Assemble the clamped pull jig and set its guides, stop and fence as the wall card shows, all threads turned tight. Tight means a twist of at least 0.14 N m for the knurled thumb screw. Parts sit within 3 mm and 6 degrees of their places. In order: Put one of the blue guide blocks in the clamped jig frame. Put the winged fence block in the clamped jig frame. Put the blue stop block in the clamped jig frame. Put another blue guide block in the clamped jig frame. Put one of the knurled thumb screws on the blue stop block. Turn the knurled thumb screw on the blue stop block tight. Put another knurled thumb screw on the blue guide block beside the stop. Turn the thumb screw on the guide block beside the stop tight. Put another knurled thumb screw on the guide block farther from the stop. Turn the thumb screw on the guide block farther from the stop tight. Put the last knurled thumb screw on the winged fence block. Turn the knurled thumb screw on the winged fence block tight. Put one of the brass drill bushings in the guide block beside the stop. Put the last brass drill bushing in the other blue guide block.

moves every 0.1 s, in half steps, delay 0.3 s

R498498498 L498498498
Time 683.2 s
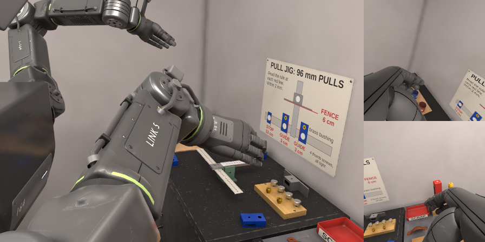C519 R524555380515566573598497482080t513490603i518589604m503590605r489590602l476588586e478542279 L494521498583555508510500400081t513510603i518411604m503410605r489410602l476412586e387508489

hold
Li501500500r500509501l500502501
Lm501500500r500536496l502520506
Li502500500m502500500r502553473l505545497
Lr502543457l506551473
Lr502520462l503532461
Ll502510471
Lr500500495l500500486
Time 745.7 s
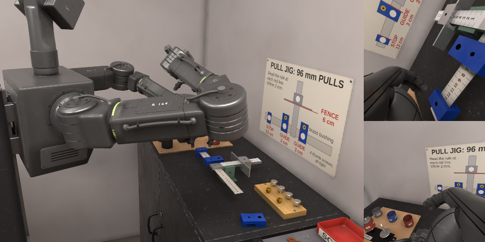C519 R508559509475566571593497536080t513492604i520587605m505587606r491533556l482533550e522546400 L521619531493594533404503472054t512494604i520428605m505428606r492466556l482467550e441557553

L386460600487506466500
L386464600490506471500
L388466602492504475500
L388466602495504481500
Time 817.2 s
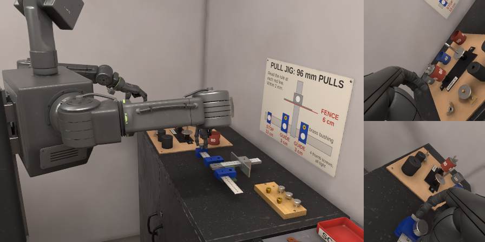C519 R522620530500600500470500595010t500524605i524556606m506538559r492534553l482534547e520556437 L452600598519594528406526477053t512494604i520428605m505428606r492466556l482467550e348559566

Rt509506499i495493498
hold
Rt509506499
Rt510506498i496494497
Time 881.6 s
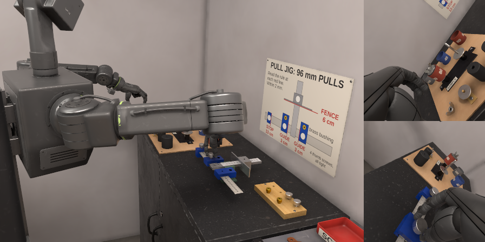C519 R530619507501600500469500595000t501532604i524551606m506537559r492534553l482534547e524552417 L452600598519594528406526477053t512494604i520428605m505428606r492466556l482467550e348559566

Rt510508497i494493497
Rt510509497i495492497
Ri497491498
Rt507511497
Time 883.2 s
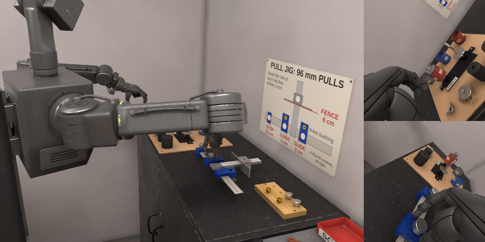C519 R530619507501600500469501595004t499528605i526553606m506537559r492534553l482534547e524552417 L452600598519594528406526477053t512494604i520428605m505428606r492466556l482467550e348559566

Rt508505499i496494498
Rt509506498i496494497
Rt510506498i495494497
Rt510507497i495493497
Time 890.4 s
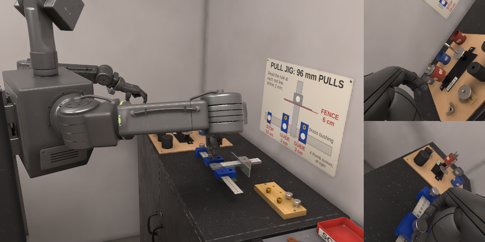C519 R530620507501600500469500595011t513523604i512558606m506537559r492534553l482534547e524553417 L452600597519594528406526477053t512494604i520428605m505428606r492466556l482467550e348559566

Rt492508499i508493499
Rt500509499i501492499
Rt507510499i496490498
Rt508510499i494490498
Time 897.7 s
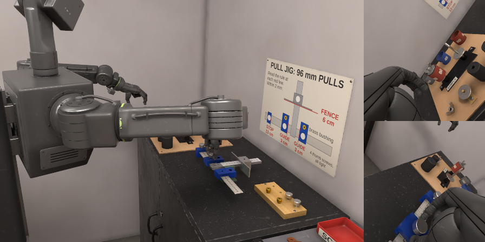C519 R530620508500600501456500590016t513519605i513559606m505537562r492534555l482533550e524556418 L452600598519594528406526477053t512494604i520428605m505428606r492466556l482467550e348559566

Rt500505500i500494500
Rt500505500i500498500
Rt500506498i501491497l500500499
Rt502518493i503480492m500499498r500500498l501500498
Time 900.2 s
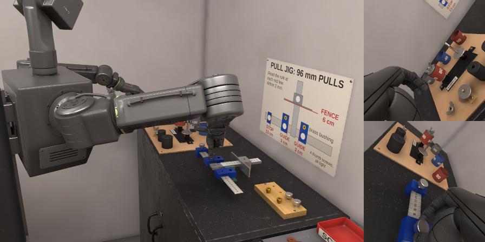C519 R529620508500600500513500599007t509525604i514553605m505538553r492535547l482535543e523544417 L451600598519594528406526477053t512494604i520428605m505428606r492466556l482467550e348559566

R503496495502568498500
R503496495500568498500e498504529
R503498495500566500500t513529486
R499498496500564500500
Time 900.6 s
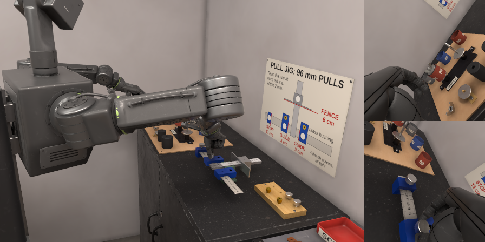C519 R529620508499600500547500588006t508526603i514553605m505538553r492536547l482535543e523545417 L451600598519594528406526477053t512494604i520428605m505428606r492466556l482467550e348559566

R499498496500562500500
R497498496500558498500
R497498496500550498500
R497498496500542500500t514530486i505471485
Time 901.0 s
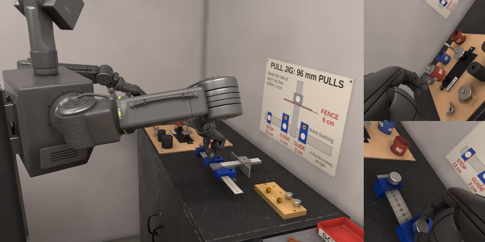C519 R530620508499600501572500570007t509526604i514552605m505538553r492536547l482535543e523546421 L452600598519594528406526477053t512494604i520428605m505428606r492466556l482467550e348559566

R497498496500528500500
Rt515530485
hold
hold
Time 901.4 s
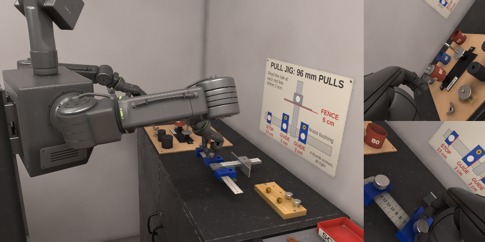C519 R529620508500600501590500544006t508526604i514552605m505538553r492536547l482535543e522547427 L452600598519594528406526477053t512494604i520428605m505428606r492466556l482467550e348559566

Rt516530485
hold
Rt509516495i502484495
R497498496t499500500i500499500
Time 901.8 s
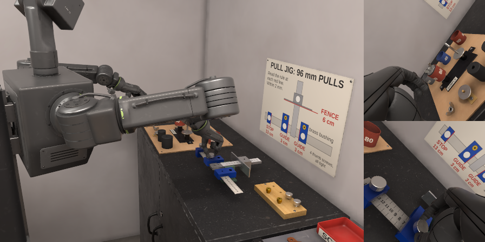C519 R530620508500600501591499540007t509526604i513552605m505538553r492536547l482535543e522547428 L452600598519594528406526477053t512494604i520428605m505428606r492466556l482467550e348559566

Rt499499500i500501500
R499498496t499499500i500501500
Rt500498499i500501499
Rt500497499i500501499
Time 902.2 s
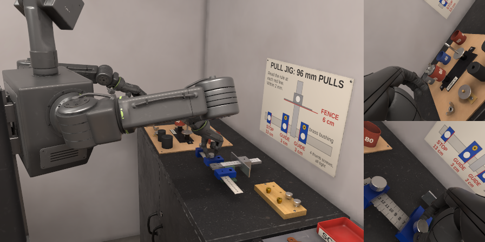C519 R529620508500600501591499540009t509525604i513554606m505538553r492536547l482535543e522547428 L451600598519594528406526477053t512494604i520428605m505428606r492466556l482467550e348559566

Rt502494500i500506499m500499504r500500502l500500502
Rt503495501i500507500m500498506r500499503l500499503
Ri500504500m500499506r500497504l500498505
Rt502499501i499500501m500500505r500499505l500499503
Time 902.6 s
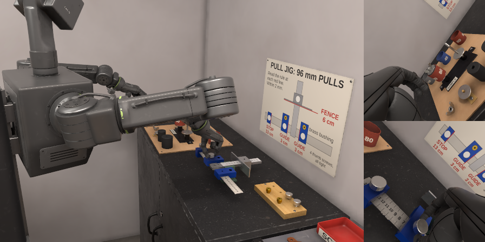C519 R529620508500600501592500540012t509522603i513557605m505538553r492536547l482535543e522547428 L452600598519594528406526477053t512494604i520428605m505428606r492466556l482467550e348559566

Ri499499500m500500504l500500503
Rr500501503
Ri500499500r500500502
Rl501500501
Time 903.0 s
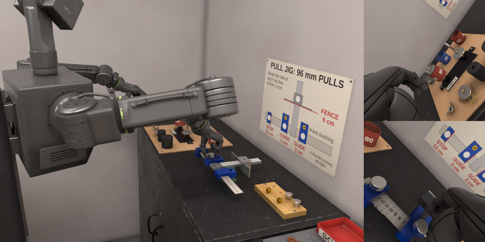C519 R529620508500600501592500540018t512518604i513562606m505537560r492534552l482533547e522547428 L452600598519594528406526477053t512494604i520428605m505428606r492466556l482467550e348559566

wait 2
R499486496t501498500i500502500l500500501e497486505
R499472496
R505462491502496498500i500501500
R514462484503490493500
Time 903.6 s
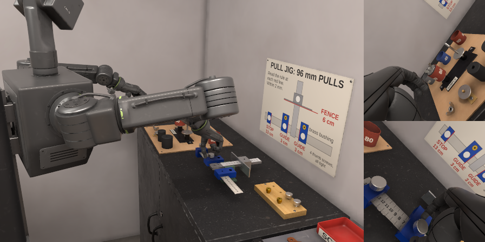C519 R529620508500600501592500540018t512518605i513561606m505536562r492534555l482533549e522547428 L452600598519594528406526477053t512494604i520428605m505428606r492466556l482467550e348559566

R537468464509478480500
R560480444516468469500
R582492425520458459500
R594504411520454457500
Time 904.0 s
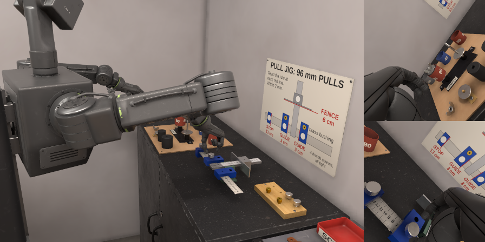C519 R531614507502600502590498543020t513516605i513563606m505536562r492534555l482533550e522544426 L451600598519594528406526477053t512494604i520428605m505428606r492466556l482467550e348559566

R601512404512450460500
R607518403505452467500
R611522402495452479500e480538392
R609526407488454490500e480522420 Le502500502
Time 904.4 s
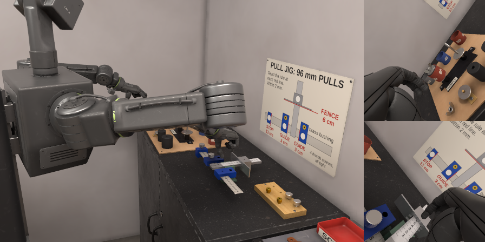C519 R544613496521597514576475560020t513516605i513563606m505536562r492534555l482533550e523546408 L452600597519594528406526477053t512494604i520428605m505428606r492466556l482467550e348559566

R597522419484458500500e486492458
R579522433483464509500e495452507
R565506450485472510500e502428542
R548496467e503436544
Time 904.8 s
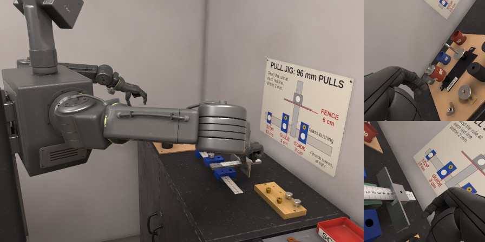C519 R562617481527595517554470579020t513516605i513563606m505536562r492534555l482533550e520552389 L452600597519594528406526477053t512494604i520428605m505428606r492466556l482467550e348558566

R532490481e501458530
R513494492500498498500
hold
hold
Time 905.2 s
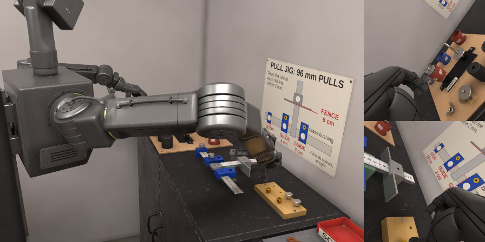C519 R571619473520597514543479588020t513516605i513563606m505536562r492534555l482533550e520544391 L452600598519594528406526477053t512494604i520428605m505428606r492466556l482467550e348559566

hold
hold
hold
R496498501
hold
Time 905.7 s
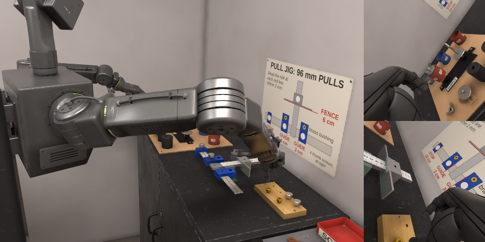C519 R573619472521597514542478588020t513516605i513563606m505536562r492534555l482533550e520542393 L452600597519594528406526477053t512494604i520428605m505428606r492466556l482467550e348559566

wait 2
R498494498
R500490498498500500500
R503488495496498503500
R507492493494494503500e502510498
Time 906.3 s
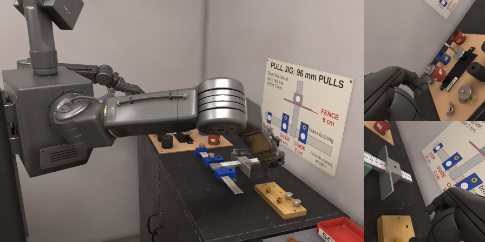C519 R572619473521597514542478588020t513516605i513563606m505536562r492534555l482533550e520542393 L452600597519594528406526477053t512494604i520428605m505428606r492466556l482467550e348559566

R522500485491488509500
R540510470486480514500
R559526451481472521500
R568538441480466525500
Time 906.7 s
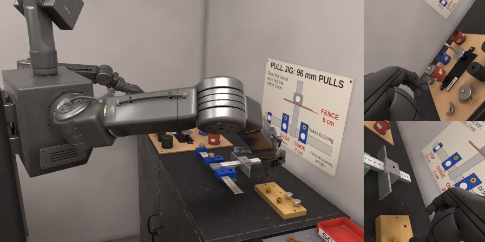C519 R573617472520597512542480589020t513516605i513563606m505536562r492534555l482533550e520541393 L452600597519594528406526477053t512494604i520428605m505428606r492466556l482467550e348559566

R555542451483470523500
R538540468489476518500
R520530483
R507520491497492505500
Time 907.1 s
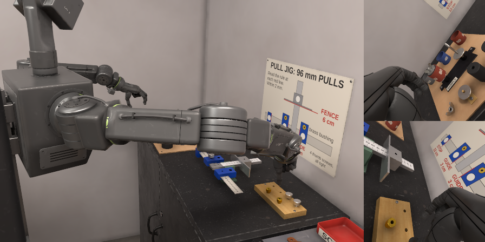C519 R581621466509600504532493595020t513516605i513563606m505536562r492534555l482533550e521555393 L452600597519594528406526477053t512494604i520428605m505428606r492466556l482467550e348559566

R501510496
hold
hold
hold
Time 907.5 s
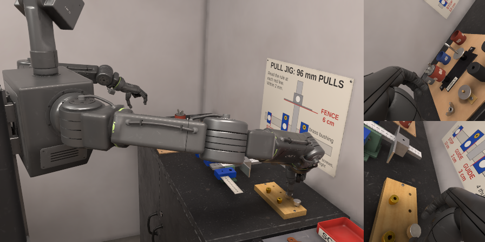C519 R586626462500600500522500598020t513516605i513563606m505536562r492534555l482533550e523562400 L452600598519594528406526477053t512494604i520428605m505428606r492466556l482467550e348559566

hold
hold
hold
R497498496
hold
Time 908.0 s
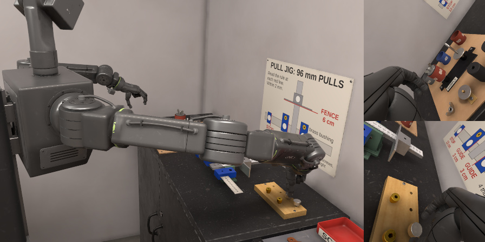C519 R586627462500600500521500598020t513516605i513563606m505536562r492534555l482533550e523562401 L452600597519594528406526477053t512494604i520428605m505428606r492466556l482467550e348559566

hold
R500498498
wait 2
R498498498
R498502498
R498506498
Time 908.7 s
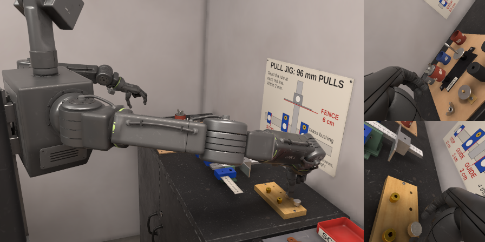C519 R586627462500600500521500598020t513516605i513563606m505536562r492534555l482533550e523562401 L452600597519594528406526477053t512494604i520428605m505428606r492466556l482467550e348559566

R498514498
R498518500
R498518498
R498514498
hold
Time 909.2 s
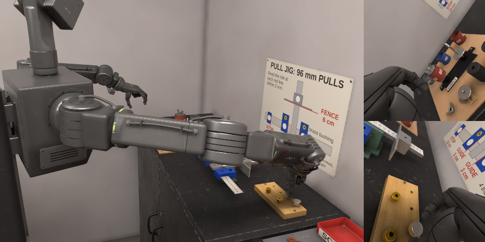C519 R586628462500600500521500598020t513516605i513563606m505536562r492534555l482533550e523563401 L452600597519594528406526477053t512494604i520428605m505428606r492466556l482467550e348559566

hold
hold
Rt500504500i500496500
Rt500506500i500494500
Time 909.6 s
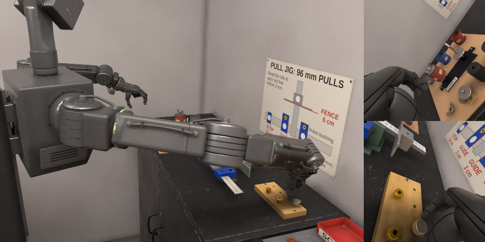C519 R586631462500600500521500598020t513516605i513563606m505536562r492534555l482533550e523565402 L452600597519594528406526477053t512494604i520428605m505428606r492466556l482467550e348559566

Ri500494500
Rt500505500i500494500
Rt499505500i500494500
Ri500494500
Rt500502499i500495499
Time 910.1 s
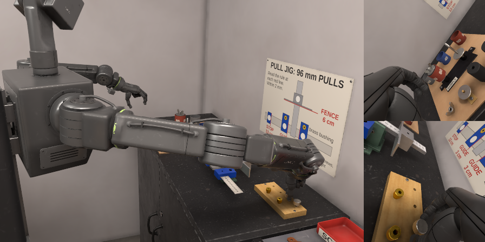C519 R586631462500600500521500598013t513521605i513558606m505536562r492534555l482533550e523565402 L452600597519594528406526477053t512494605i520428605m505428606r492466556l482467550e348559566

Rt501508498i501490497m500500499r500500499l500500499
Rt502514496i503485495m500500497r500500497l500500498
Rt502516495i503485494l501500498
Rt501513496i502488496m500500497l501500498
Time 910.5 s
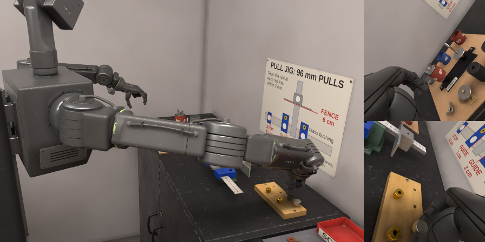C519 R586631462500600500521500598009t512523605i512554606m505536562r492534555l482533550e523565402 L452600597519594528406526477053t512494604i520428605m505428606r492466556l482467550e348559566

Rt500508498i500493498m500500497r500500498l501500498
Rt500506498i500494498r500500498l500500498
Rm500500497r500500498l500500498
Ri501493498r500501498
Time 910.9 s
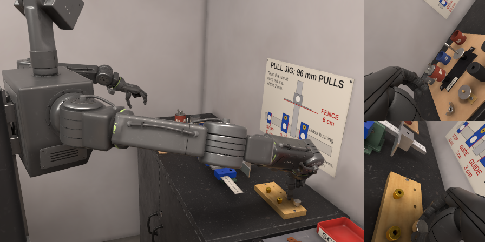C519 R586631462500600500521500598008t513524604i514553605m505536559r492534552l482533548e523565402 L452600597519594528406526477053t512494604i520428605m505428606r492466556l482467550e348559566

Rt501506499m500501498l500501499
hold
R498492498
R498478498
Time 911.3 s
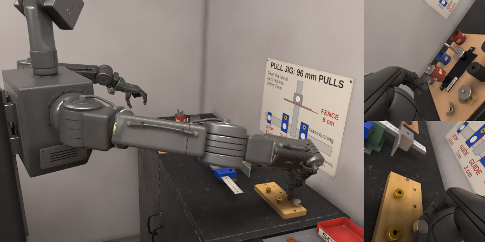C519 R586631462500600500521500598009t513524604i513554605m505537555r492534550l482533545e523565402 L452600597519594528406526477053t512494604i520428605m505428606r492466556l482467550e348559566

R496462501
R492446501500498500500
R475440508500492500500
R448440520500482500500e496460474 Le504500501
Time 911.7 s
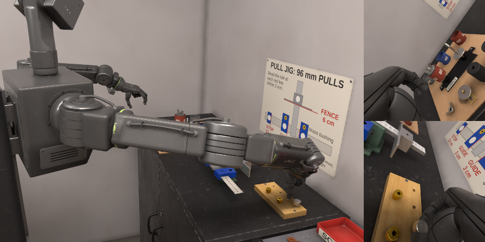C519 R586629462500600500521500598009t513523605i513554605m505537555r492535549l482534545e523564402 L452600597519594528406526477053t512494604i520428605m505428606r492466556l482467550e348559566

R420446534500474500500e494458471
R397452544500468502500t500508498i501492498r499501499l500500499e491462469
R382460550500466502500t501510497i502490497m500500499e492468473
R373466554500464502500t501511497i502489497r500501498l500501498e493474479
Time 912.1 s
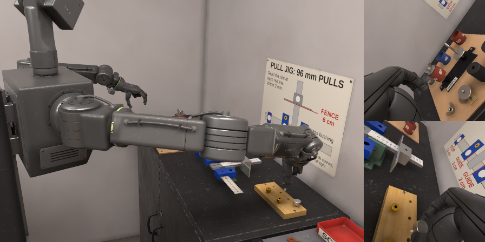C519 R582620464501600500516500599009t513523605i513554605m505537555r492535549l482534545e523559398 L452600597519594528406526477053t512494604i520428605m505428606r492466556l482467550e348559566

R369470554500464502500t501512496i502487496m500500499e497476490
R369474556500464502500t501513496i501486495e498480498
R373480554500464502500t501514496i501485495e501484508
R379488553502464502500i502485495m500500499e502488514
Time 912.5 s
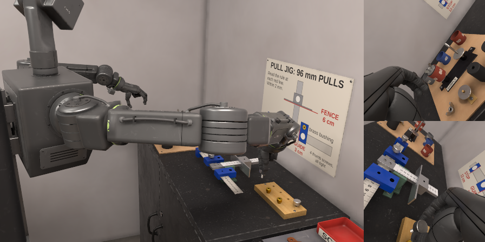C519 R567615471501600500500500600008t513524604i513554605m505537554r491536548l482535544e521553393 L452600597519594528406526477053t512494604i520428605m505428606r492466556l482467550e348559566

R399498544502468502500
R426510529500476502500
R456516517500486502500
R477518508500492500500t501512496i502488496
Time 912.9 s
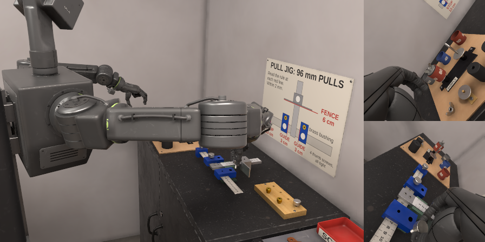C519 R544611481501600500478500598008t513524604i513553605m505537553r492536547l482535543e521550393 L452600597519594528406526477053t512494604i520428605m505428606r492466556l482467550e348558566

R490514501t501507498i501493498
Rt501506499i501494499m500500501
R498502498r500500501l500499501
Rm500500502
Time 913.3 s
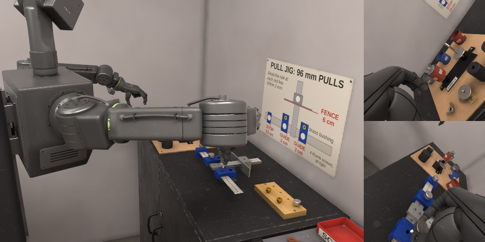C519 R537614484500600500470500595008t513524604i513553605m505537553r492536547l482535543e522550395 L452600598519594528406526477053t512494604i520428605m505428606r492466556l482467550e348559566

Ri501493498
hold
R498500498
R498504498504500497500
R495506497505500495500
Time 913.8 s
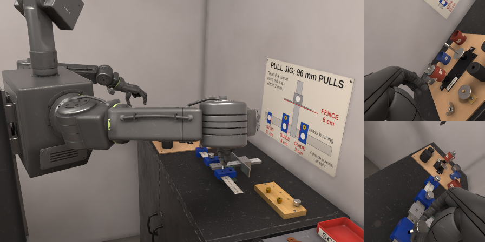C519 R537615484500600500470500595009t513524605i513554606m505537554r492536548l482534544e522551396 L452600597519594528406526477053t512494604i520428605m505428606r492466556l482467550e348559566

R495510497
R497510496
R500512498
R500512498
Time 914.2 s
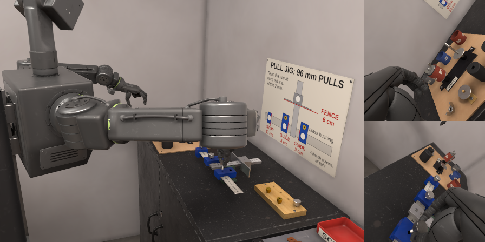C519 R537615484501600501470499595009t513523605i513553606m505537554r492536548l482534544e522551395 L452600598519594528406526477053t512494604i520428605m505428606r492466556l482467550e348559566

R498512498
R498510498
R500506500
R502504502
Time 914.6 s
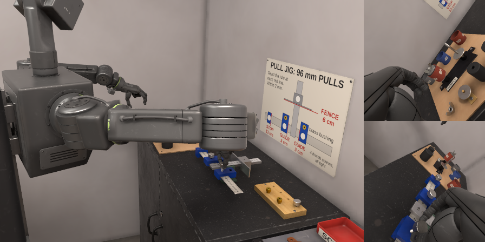C519 R537617484502600502470499595009t514523605i513553606m505537554r492536548l482534544e522552395 L452600597519594528406526477053t512494604i520428605m505428606r492466556l482467550e348559566

R504500501
hold
Rt499507498
Rt499508498i501492498
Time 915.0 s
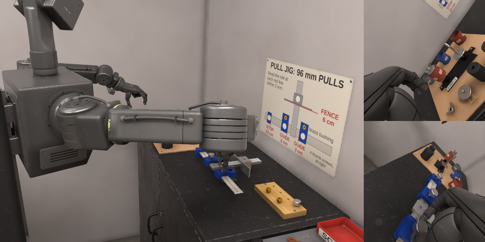C519 R537619485502600502470499595009t514523605i513553606m505537554r492536548l482534544e522553395 L452600597519594528406526477053t512494604i520428605m505428606r492466556l482467550e348559566

Rt499510497i501490497m500500499
Rt499511497i502489496r500500499
Rt500504499i501496499m500500501r500500501l500500501
Rt500495500i500505500m500500503r500500502
Rt499495500i501505500l500500502
Rt493497500i505503500m500500503r500499502
Rt488501500i510499500l501499502
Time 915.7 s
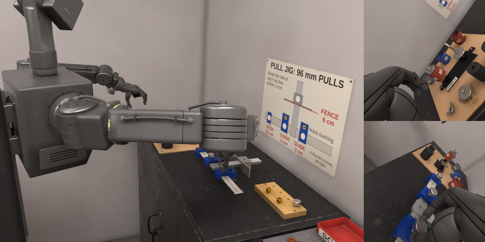C519 R537619485502600502470499595009t514523604i514554605m505537554r492536548l481534544e522553396 L452600597519594528406526477053t512494604i520428605m505428606r492466556l482467550e348559566

Rt487505500i512495500m500500502r500500502
Rt491507500i508493500
Rt499508500i502492499m500500501r500500501l500500501
Rt506510499i496490498m500500501
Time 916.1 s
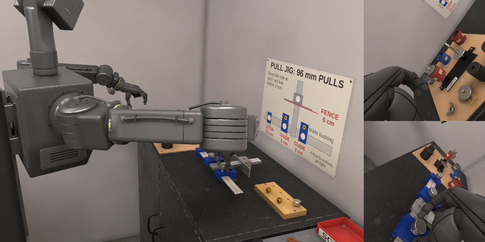C519 R537619485502600502470499595014t505520605i521557606m505537558r492535551l482534546e522553396 L452600597519594528406526477053t512494604i520428605m505428606r492466556l482467550e348559566

Rt509511499i494489498r500500501
Rt509506499i495493498
hold
R498500498t509506499i495493497m500500501
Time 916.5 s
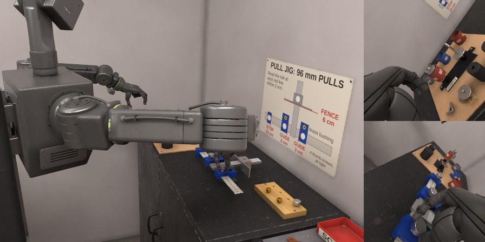C519 R537619485502600502470499595001t502528604i525548605m505537559r492535552l482533547e522553396 L452600597519594528406526477053t512494604i520428605m505428606r492466556l482467550e348559566

Rt509507498i494493497
Rt510507498i494493497
Rt510508498i494493497l500500501
Rt510509497i495492497
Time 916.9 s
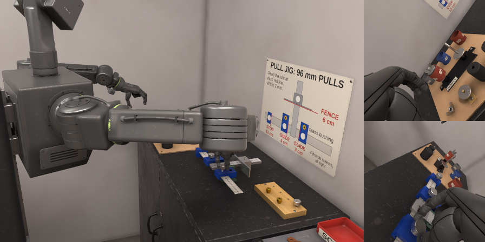C519 R537619485502600502470499595004t504527605i523549606m505537560r492535553l482533548e522553396 L452600597519594528406526477053t512494604i520428605m505428606r492466556l482467550e348559566

Rt509511497i496491497
Rt508511497
Rt504500500i498502500
Rt503497500i499505500
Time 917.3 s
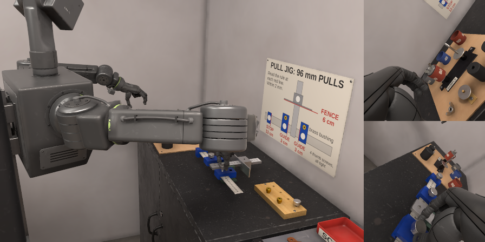C519 R537619485502600502470499595008t510523605i515552606m505537560r492535553l482533548e522553396 L452600597519594528406526477053t512494604i520428605m505428606r492466556l482467550e348559566

Rt502496500i499505500
Rt497497500i503504500
Rt490500500i509501500
Rt486504500i513496500
